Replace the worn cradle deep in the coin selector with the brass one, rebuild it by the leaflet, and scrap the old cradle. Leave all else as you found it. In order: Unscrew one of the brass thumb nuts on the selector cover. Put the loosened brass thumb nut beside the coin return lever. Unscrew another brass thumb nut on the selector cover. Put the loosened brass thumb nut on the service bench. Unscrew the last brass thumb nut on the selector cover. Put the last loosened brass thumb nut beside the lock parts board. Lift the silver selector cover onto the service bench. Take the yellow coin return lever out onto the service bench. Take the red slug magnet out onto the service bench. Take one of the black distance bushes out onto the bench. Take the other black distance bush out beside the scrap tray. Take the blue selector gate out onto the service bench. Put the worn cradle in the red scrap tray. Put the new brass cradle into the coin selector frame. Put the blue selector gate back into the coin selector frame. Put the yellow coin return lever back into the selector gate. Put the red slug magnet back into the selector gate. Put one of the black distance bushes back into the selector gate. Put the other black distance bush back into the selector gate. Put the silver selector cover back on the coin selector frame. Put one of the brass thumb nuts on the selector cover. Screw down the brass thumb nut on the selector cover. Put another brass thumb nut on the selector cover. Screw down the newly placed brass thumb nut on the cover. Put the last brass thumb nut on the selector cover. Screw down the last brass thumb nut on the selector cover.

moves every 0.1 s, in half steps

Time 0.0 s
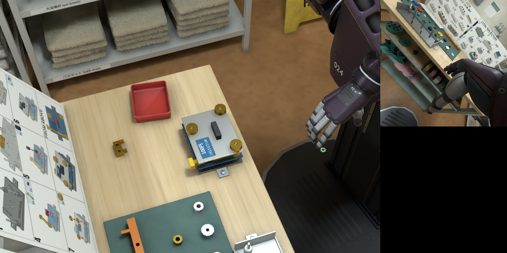C554 R567744423500600500412500452080t513490603i518589604m503590605r489590602l476588586e550659472

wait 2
Ri501500500r500491501l500498501
Rm501500500r500464495l502480506
Ri502500500m502500500r502447473l505455497
Rr502458456l506449473
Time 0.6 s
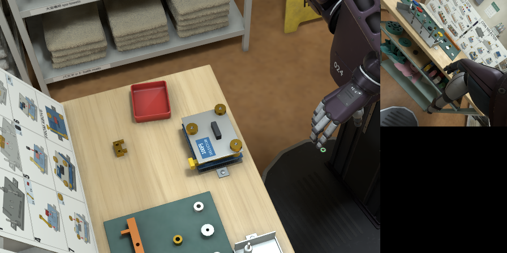C554 R567744423500600500412500452080t513490603i519589604m504590605r489552595l478564591e550659472

Rl503469461
Rl502491469
Rl500500489
Rr500500496l501500496
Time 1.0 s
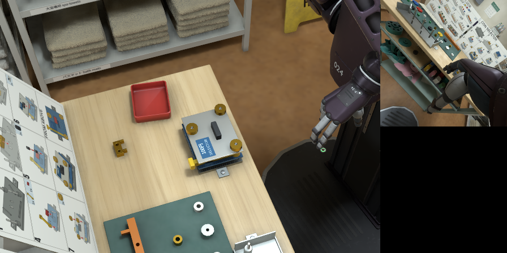C554 R567744423500600500412500452080t513489603i520589604m505590605r491533559l482533552e550659472

R500494500r500500498
R500480500r500500498e499482501
R501464499r500500499l500500499e500464500
R501454499e501452499
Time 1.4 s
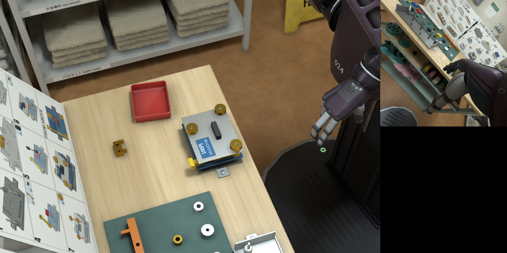C554 R567740423500600500412500452080t513489603i520589604m505590605r491533557l482533551e550656473

R501458499r500500499e503454497
R500468500e501462496
R500484500
hold
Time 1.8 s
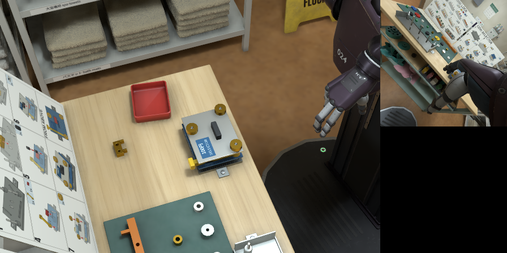C554 R567734423500600500412500452080t513489603i520589604m505590605r491533556l482533550e550648472

hold
hold
hold
B500501499
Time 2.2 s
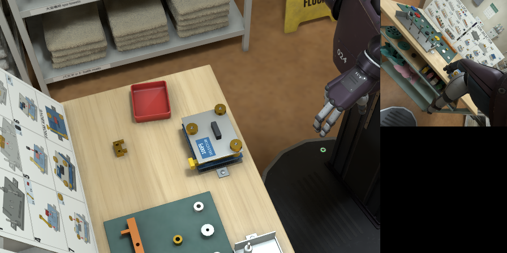C554 R567734423500600500412500452080t513489603i520589604m505590605r491533556l482533550e550649472

B497509495
B493523487
B488538479
B485548474
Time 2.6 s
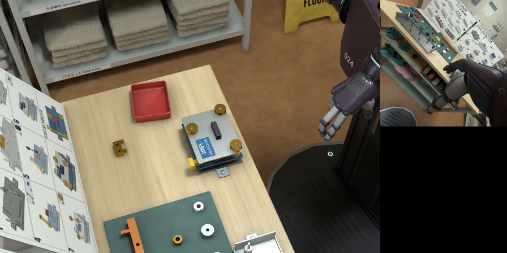C554 R571734418501600499410500455080t513489603i520589604m505590605r491533556l482533550e557649467

B484553471
B484553471
B486549473
B489537479
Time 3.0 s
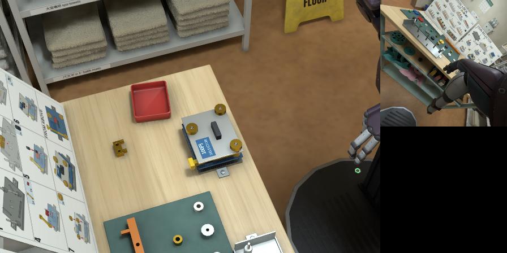C554 R583734404500600500407500463080t513489603i520589604m505590605r491533556l482533550e572648456

B493523487
hold
hold
hold
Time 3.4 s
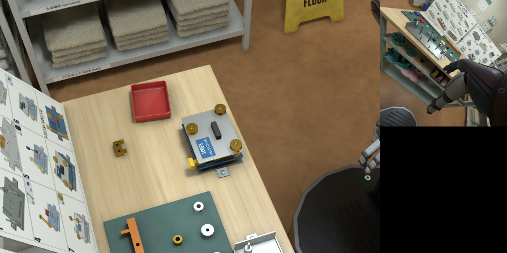C554 R586734401500600500406500465080t513489603i520589604m505590605r491533556l482533550e576648452

hold
hold
hold
hold
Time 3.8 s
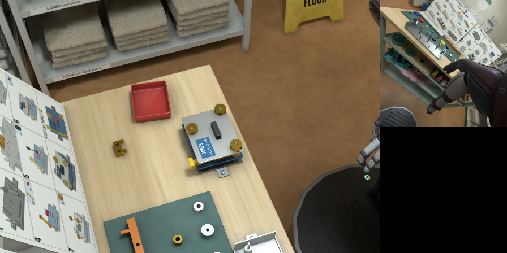C554 R586734401500600500406500465080t513489603i520589604m505590605r491533556l482533550e576648452

hold
hold
R503502500500504494500
R507504501498510485500e490500508
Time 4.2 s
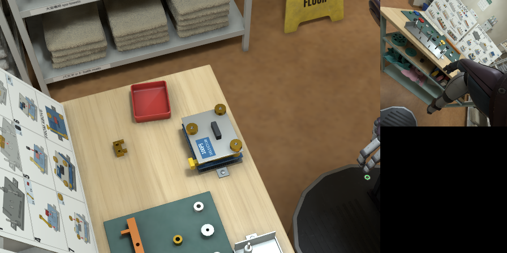C554 R586734401501600500406500465080t513489603i520589604m505590605r491533556l482533550e575649452

R513506504493520472500
R520506505489532458500e476502521
R527504503487542443500e466504529
R534498496485554430500e458506535
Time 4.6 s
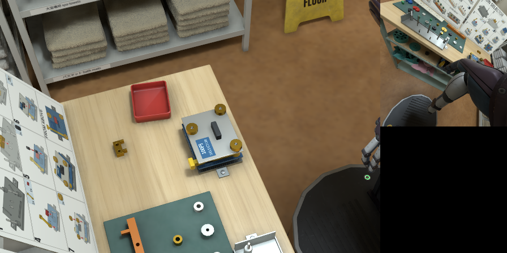C554 R590735401527596490405525484080t513489603i520589604m505590605r491533556l482533550e571649456

R538484485482566416500e450510541
R535466473477578406500e443516548
R522446455474592395500e436522555
R497426441473604387500e434530561
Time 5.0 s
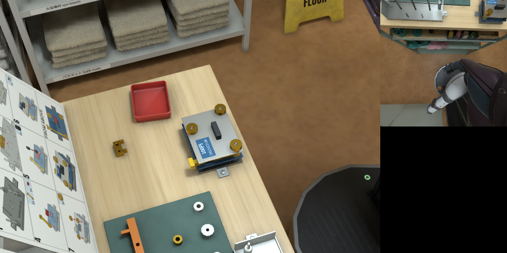C554 R598730396561568459431571515080t513489603i520589604m505590605r491533556l482533550e560652465

R461406427473616378500e432536566
R413398426473626372500e433542571
R358404436474632371500e437548575
R304422457475640367500
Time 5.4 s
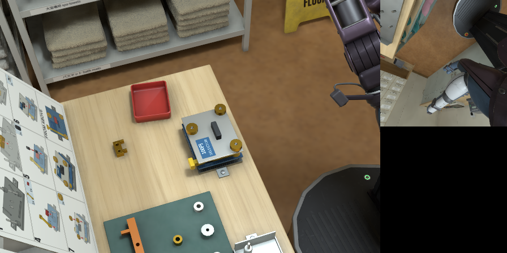C554 R582707379525502403537592512080t513489603i520589604m505590605r491533556l482533550e548659479

R259454492479646365500
R237498537481648366500e453564582
R240538578482646368500e461566578
R270564605482640368500e471564571
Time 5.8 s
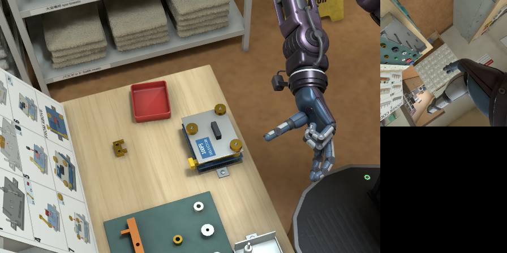C554 R529705385432512427572529437080t513489603i520589604m505590605r491533556l482533550e538671494

R313572614478630369500e480556560
R358576617474622374500e486550552
R394580617473614384500
R426582614476606395500
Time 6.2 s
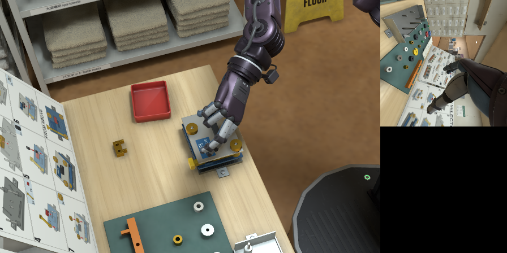C554 R498722411431571484500478402080t513489603i520589604m505590605r491533556l482533550e535682505

R453578603479596408500
R476568589482582422500
R489558574487570434500
R499548561490558445500
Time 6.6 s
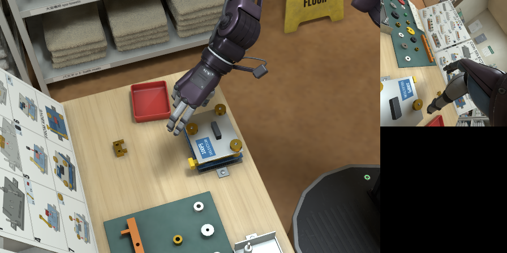C554 R492736428473596500440483422080t513489603i520589604m505590605r491533556l482533550e535688512

R504534544494544459500
R506520527496528475500
R505510513499514486500
hold
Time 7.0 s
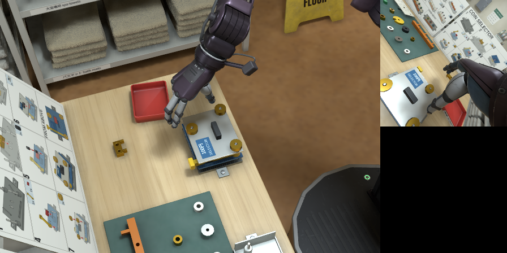C554 R493742437498600499419498442080t513489603i520589604m505590605r491533556l482533550e535690514

hold
hold
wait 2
R504498498
hold
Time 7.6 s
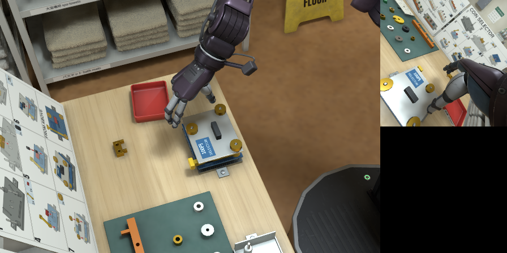C554 R494743437499600500418499442080t513489603i520589604m505590605r491533556l482533550e535690514

hold
hold
R501506496t500510501i500487501m500489500
R500514492t500512501i500485501m500488500
R501518490t500514501i500487500m500488500
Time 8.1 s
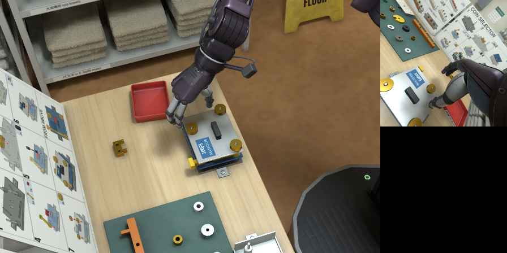C554 R494744436500600500418499442065t513500605i520576605m505579605r491533556l482533550e534691514

R501518490t500512500i500489500m500488500
R501518490t500512500i500495500m500488500
R500520492t500505500i500495500m500495500
R500520492499500501500t500504500i500496500m500495500
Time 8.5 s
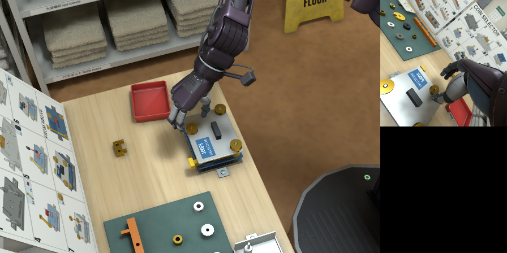C554 R493748435499600500418499442045t513511605i520568605m505568605r491533556l482533550e533692512

R501518493t500505500i500497500
R503518494t502524495i499488498m500487497r500501498l500500498
R503520497t500507499i500495499m500496499r500501499l500500499
R501520499t499495500i500502500m500502500l500500501
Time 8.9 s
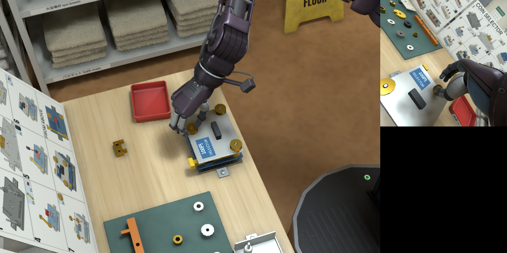C554 R493752434499600499418499442023t513524603i519559604m505560604r491534555l482533549e532695511

R501520499t499488502r500500501l500500501
R501518499
R503514500
hold
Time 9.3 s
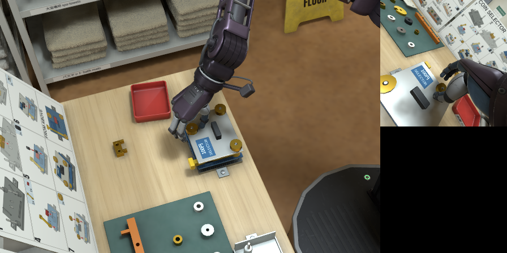C554 R493756434499600499418499442038t513514605i520565605m505565605r491534555l482533550e531697511

hold
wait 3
R495502487
R489504476
R483504477
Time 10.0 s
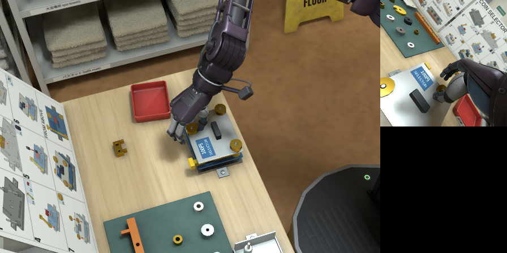C554 R492756432499600499418499443039t513513605i520565605m505565605r491534555l482533550e531697509

R481500491
R485500508
R488500516t498506499
R483500519t495508499
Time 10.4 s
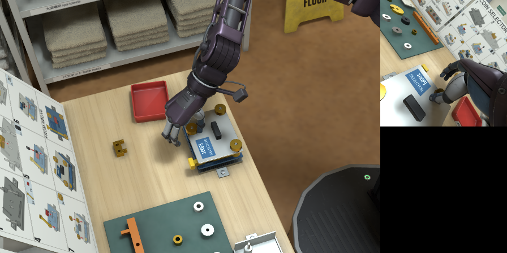C554 R490756432499600499418499443044t519508605i520565605m505565605r491534555l482533550e530698508

R478500518t492509499
R472500513t489511499
R469500504t488513499
R469500493t487519499
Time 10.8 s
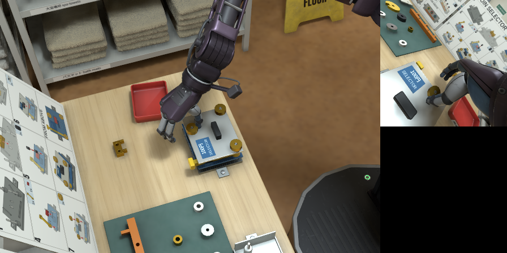C554 R486757434499600499418499443052t517500604i520565605m505565605r491534555l482533550e530698509

R476500478t489524498
R493502469t497518498e493492472
R506498473t502500500
R515496481t505493501
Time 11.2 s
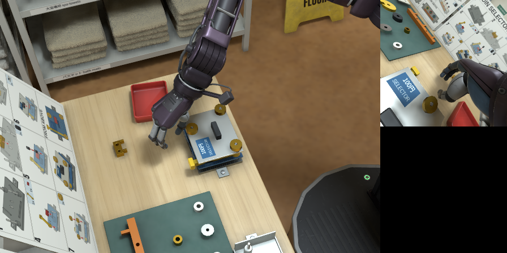C554 R483757430499600499418499442029t507523603i520565605m505565605r491534555l482533550e529697504

R519498488500502500500t505491502
R524500492
R525500499t501496501
R523500510t501495500
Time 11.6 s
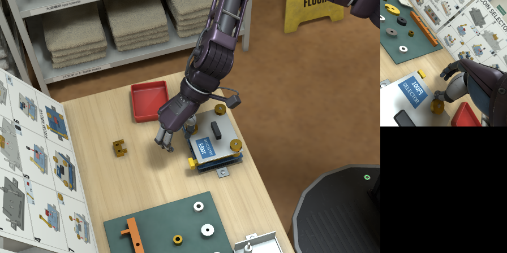C554 R487757428499600499418499443033t512519604i520565605m505565605r491534555l482533550e529697504

R519500520t501493500
R511500526t499490501
R501500528t496487501
R490502529t492486501
